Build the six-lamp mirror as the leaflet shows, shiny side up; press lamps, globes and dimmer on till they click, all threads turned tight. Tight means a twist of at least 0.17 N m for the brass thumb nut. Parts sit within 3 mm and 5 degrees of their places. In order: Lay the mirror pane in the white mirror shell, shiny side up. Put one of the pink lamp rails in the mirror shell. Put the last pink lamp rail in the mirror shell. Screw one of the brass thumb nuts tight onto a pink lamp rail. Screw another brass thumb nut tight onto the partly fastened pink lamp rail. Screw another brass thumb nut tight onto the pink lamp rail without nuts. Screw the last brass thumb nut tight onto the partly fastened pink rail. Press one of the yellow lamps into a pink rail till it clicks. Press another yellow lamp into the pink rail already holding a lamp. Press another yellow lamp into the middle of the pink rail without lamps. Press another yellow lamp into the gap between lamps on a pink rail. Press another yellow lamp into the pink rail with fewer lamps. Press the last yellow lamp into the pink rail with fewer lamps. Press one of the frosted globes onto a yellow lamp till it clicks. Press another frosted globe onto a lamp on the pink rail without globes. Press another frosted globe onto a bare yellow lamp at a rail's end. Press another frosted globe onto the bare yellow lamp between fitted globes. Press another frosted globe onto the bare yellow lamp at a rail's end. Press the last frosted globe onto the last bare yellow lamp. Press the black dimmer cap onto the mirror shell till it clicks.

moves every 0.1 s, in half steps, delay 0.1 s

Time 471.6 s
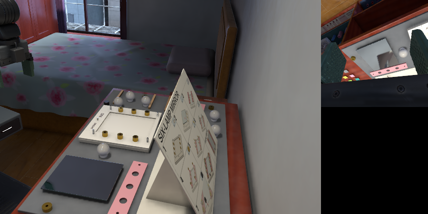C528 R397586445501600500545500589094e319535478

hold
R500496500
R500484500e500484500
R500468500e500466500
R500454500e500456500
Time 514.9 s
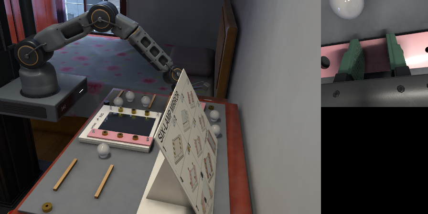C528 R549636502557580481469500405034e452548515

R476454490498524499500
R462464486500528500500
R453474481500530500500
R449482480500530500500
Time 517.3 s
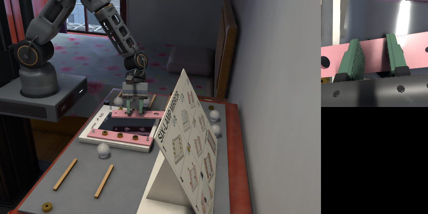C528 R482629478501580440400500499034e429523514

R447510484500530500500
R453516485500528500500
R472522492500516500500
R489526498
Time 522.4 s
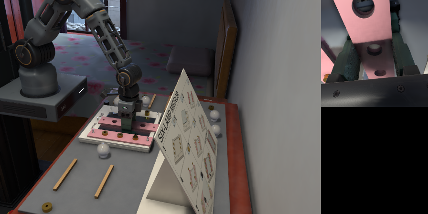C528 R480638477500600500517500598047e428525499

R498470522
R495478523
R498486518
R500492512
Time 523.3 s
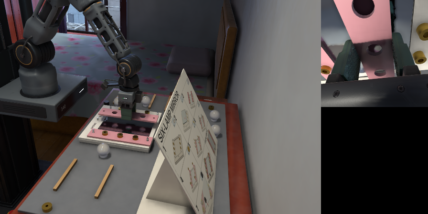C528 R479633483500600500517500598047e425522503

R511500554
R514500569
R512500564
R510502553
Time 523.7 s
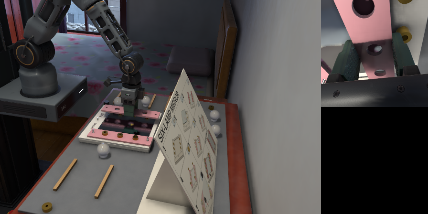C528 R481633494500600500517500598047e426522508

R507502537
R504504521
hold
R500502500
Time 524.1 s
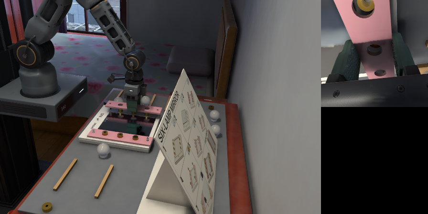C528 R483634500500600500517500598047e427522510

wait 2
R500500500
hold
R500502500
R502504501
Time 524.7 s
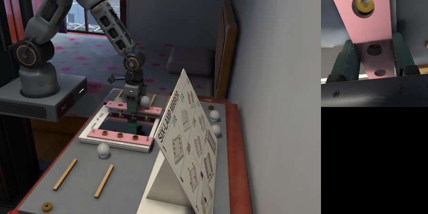C528 R483634500500600500517500598047e427522510

R502506501
R500506500
R498508499
R500510500
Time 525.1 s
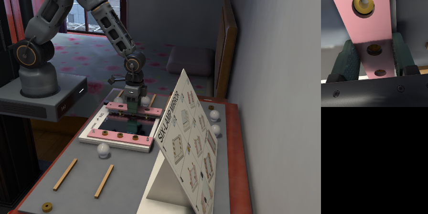C528 R483636500500600500517500598047e428523510

R500508500
hold
hold
hold
R500506500
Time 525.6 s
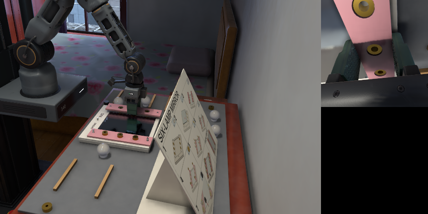C528 R483637500500600500517500598047e429523510

R500514500
R500514500
R500508500
R500504500
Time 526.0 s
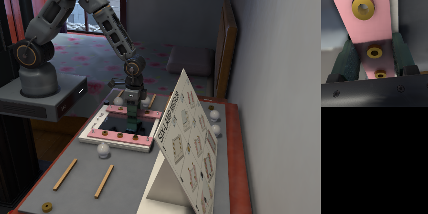C528 R483639500500600500517500598047e430524510

hold
hold
R500500500500500500510
R500500500500500500509
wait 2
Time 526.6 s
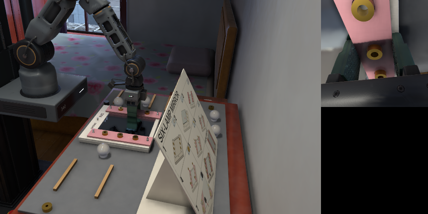C528 R483640500500600500517500598055e430524510

hold
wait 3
R500490500
R504480500500500500481
R527476498
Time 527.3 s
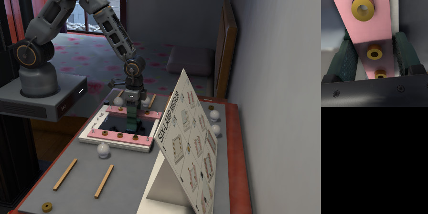C528 R483638500500600500517500598056e429524510

R554480493
R581486491
R596488489
R602492487
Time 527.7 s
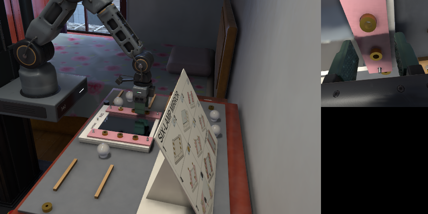C528 R496634499500600500517500598045e436529509

R597496487
R576500491
R551504494
R530504497
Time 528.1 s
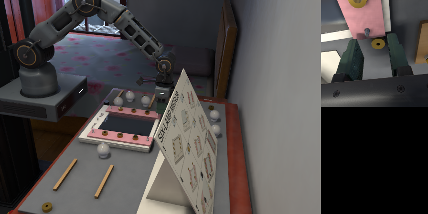C528 R514633497500600500517500598037e445539508

R520502498
R510500499
R504500500
hold
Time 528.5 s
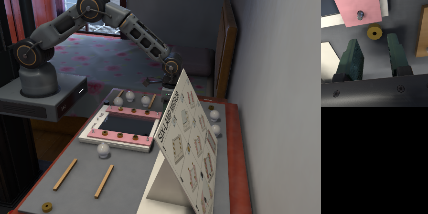C528 R518634497500600500517500598037e446541508

R500500500
R498502499500496500493
R500518500500476500500
R500536500500460500500
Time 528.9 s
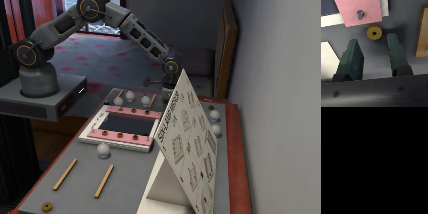C528 R518636497500600500506500600030e447541508

R500542500500468500500
R500538500
R500530500
R500518500500500500484
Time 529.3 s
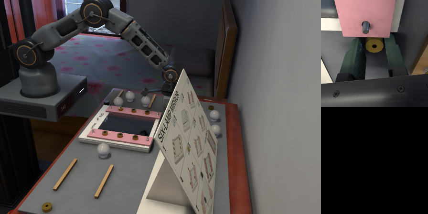C528 R518644497500600500496500600026e449545508

R500508500
hold
hold
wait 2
R502476492500498500500
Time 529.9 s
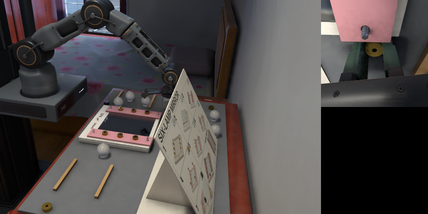C528 R518644497500600500496500600024e449546508

R504446479500490500500
R488422458500466500500
R471420437500440500500
R462432425500420500500
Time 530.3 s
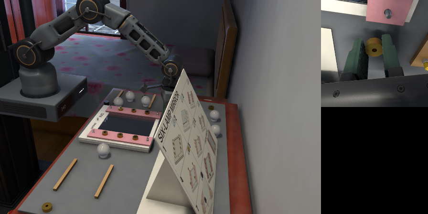C528 R515630488501600500472500596024e444538505

R460450419502406501500
R463468419502398501500
R467482423500398500500
R470492427500396500500
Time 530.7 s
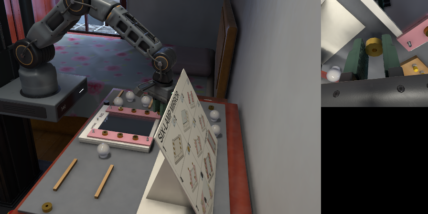C528 R507622471500600501416500554024e437533498

R472500431500396500500
R473508434500398500500
R474514439500400500500
R479520450500408500500
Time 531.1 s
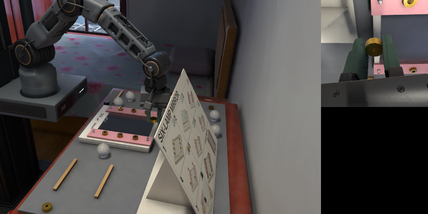C528 R502623457500600500402500483024e435534491

R485520460501422498500
R488516474501446498500
R493510484498468499500
hold
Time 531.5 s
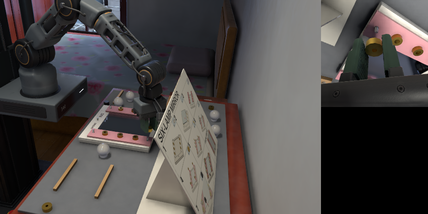C528 R499627451500600500418500443024e435536488

R500500500500496500500
hold
hold
R498518499
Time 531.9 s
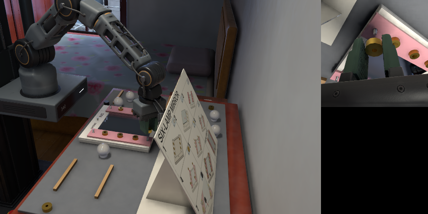C528 R499627451500600500418500442024e435536488

R497534501
R497534501
R499520502
R499514502
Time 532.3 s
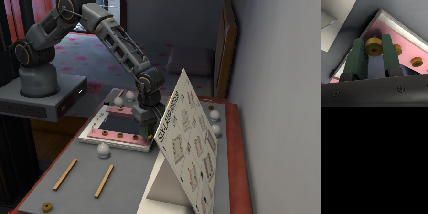C528 R499633451500600500418500442024e437538487

R500512500
hold
hold
hold
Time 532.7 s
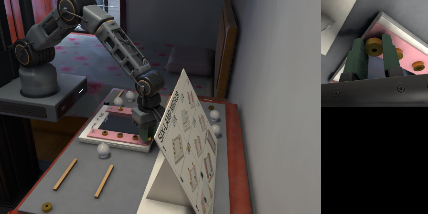C528 R499635451500600500418500442024e437539487

R500504500
R500508500500508500500
R500506500500548500500
R500502500499590502500
R500502500499612502500
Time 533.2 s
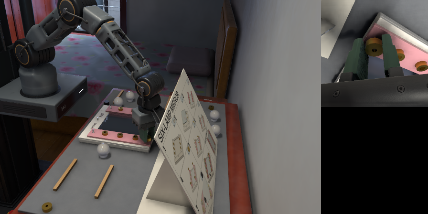C528 R499636451500600500407500463024e438540487

R498502499499616502500
R497502501499618502500
R497502501499616502500
R497502501499616502500
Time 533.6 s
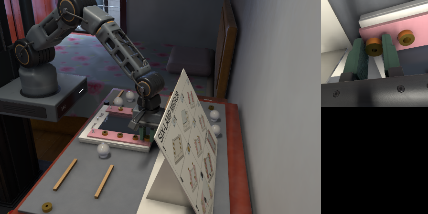C528 R499636451501600500411501545024e438539487

R497502501499616502500
R497502501499618502500
R497502501499618502500
R497502501499616502500
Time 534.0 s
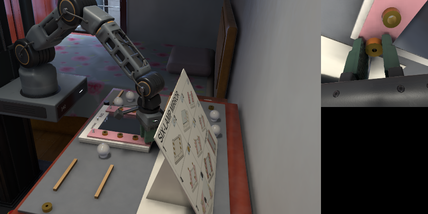C528 R499636451501600500476500597024e438540487

R497502501499616502500
R496502502499618502500
R496502502499618502500
R496502502501616503500
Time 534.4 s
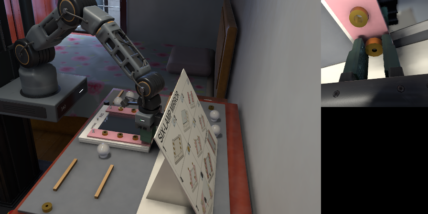C528 R499636451501600500557500582024e438539487

R496502502501616503500
R496502502499618502500
R496502502499618502500
R498502503499616502500
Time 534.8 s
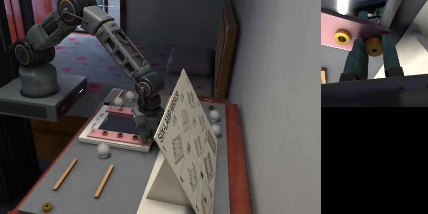C528 R499636451501600500599499510024e438539486

R498502503501616503500
R498502503502616501500
R499502502500608500510
R499502502500570500506
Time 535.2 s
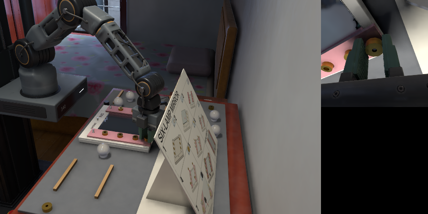C528 R499636451501600500574499432024e438539486

hold
R499502502502504501500
hold
R500498500
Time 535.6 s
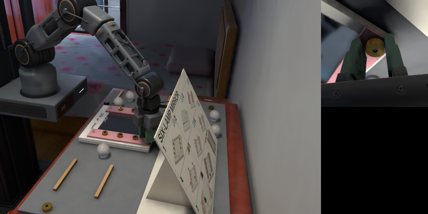C528 R499636451500600500558500418030e438540486

hold
hold
hold
R500500500500452500500
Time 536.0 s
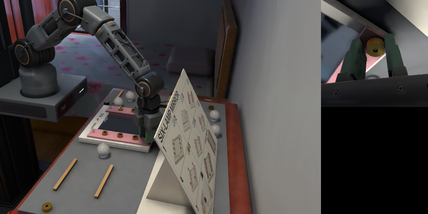C528 R499636451500600500558500418030e438540486

R500500500500404500500
R500500500500384500500
R500500500500384500500
R500500500501384498500
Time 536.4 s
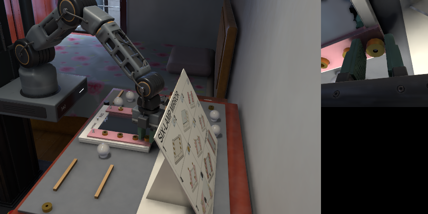C528 R499636451500600500598500481030e438540487

R500500500501384498500
R500500500500382500500
R500500500500382500500
R500502500502382501500
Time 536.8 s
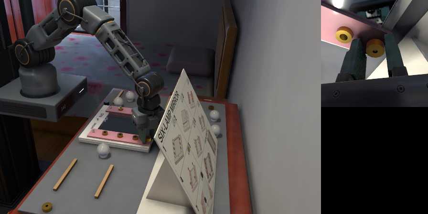C528 R499636451500600500571500570030e438539487

R500502500502384501500
R500500500500384500500
R500498500501384498500
R500500500501384498500
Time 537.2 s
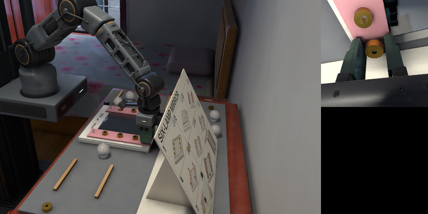C528 R499636451500600500505500600030e438540486

R500502500500384500500
R500500500500384500500
R500500500500382500500
R500500500500382500500
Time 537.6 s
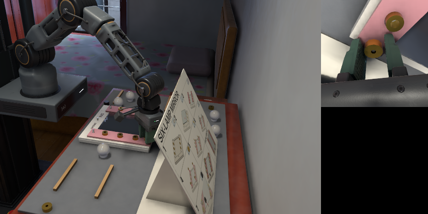C528 R499636451500600500428500569030e438540486

R500500500500384500500
R500500500500384500500
R500500500501384498500
R500500500503382499500
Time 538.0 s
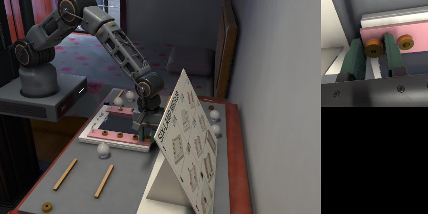C528 R499636451500600500400500491030e438540487

R500500500502390501485
R500500500500430500500
hold
hold
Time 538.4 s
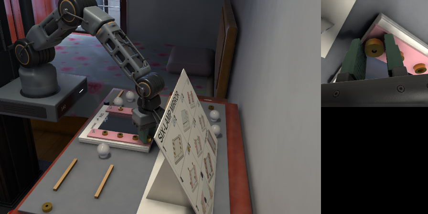C528 R499636451500600500419500442024e438540486

hold
hold
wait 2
R500500500500546500500
R500500500500592500500
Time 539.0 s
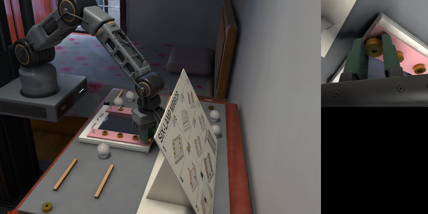C528 R499636451500600500412500453024e438540486

R498500499499612502500
R498500499499614502500
R498500499499614502500
R498500499499614502500
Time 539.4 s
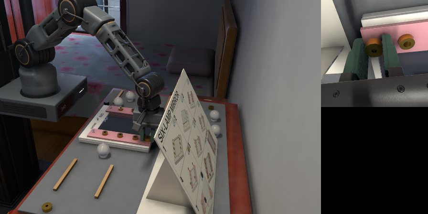C528 R499636451501600500409500542024e438540486

R498500499499614502500
R496500500499616502500
R496500500499614502500
R496500500499614502500
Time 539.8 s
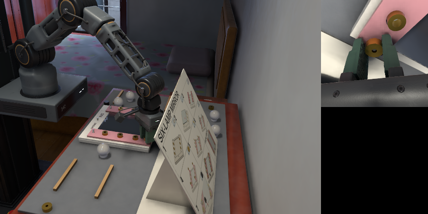C528 R499636451501600500471500596024e438540486

R496500500501614503500
R494500501501614503500
R494500501501614503500
R494500501501614503500
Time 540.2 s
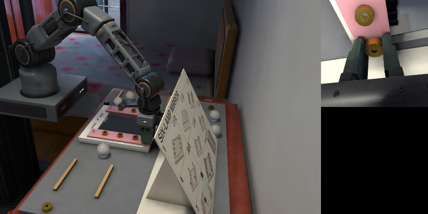C528 R499636451501600500552500585024e438540486

R496500502501614503500
R496500502501614503500
R496500502501614503500
R496500502499614502500
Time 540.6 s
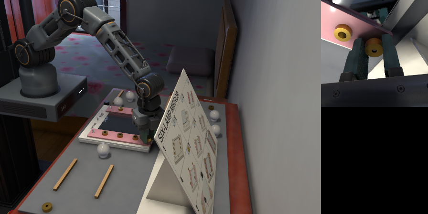C528 R499636450501600500598499519024e438540486

R496500502499614502500
R498500503501608503510
R498500503502568501506
R498500503500526500500
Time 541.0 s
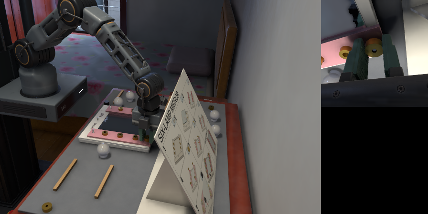C528 R499636450501600500592499460024e438540486

hold
hold
hold
hold
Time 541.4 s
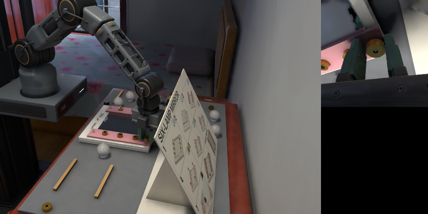C528 R498636451501600500591499458030e438540487

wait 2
R500500500502454501500
R500500500502406501500
R500500500500386500500
R500500500500386500500
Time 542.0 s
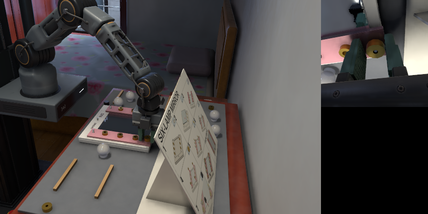C528 R498636451500600500599500511030e438540486

R500498500500386500500
R500500500501386498500
R500500500501386498500
R500500500500386500500
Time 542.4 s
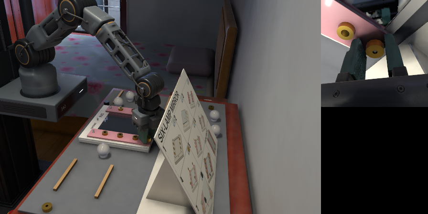C528 R498636451501600500559500581030e438540486

R500500500500386500500
R500500500502386501500
R500500500502386501500
R500500500500386500500
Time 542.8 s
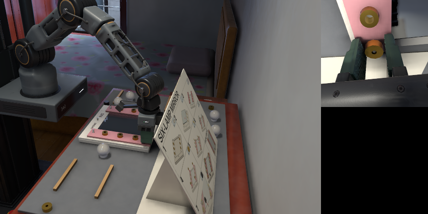C528 R498636451500600500489500599030e438540486

R500500500501386498500
R500500500501386498500
R500500500500386500500
R500498500500384500500
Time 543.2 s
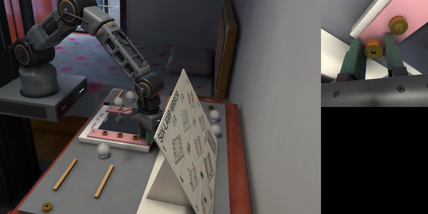C528 R498636451500600500419500559030e438540486

R500498500500386500500
R500500500501386498500
R500500500501386498500
R500500500500394500485
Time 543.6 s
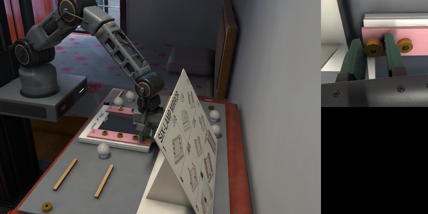C528 R499636451500600500402500479030e438540486

R500500500500432500500
hold
hold
R500500500500500500500
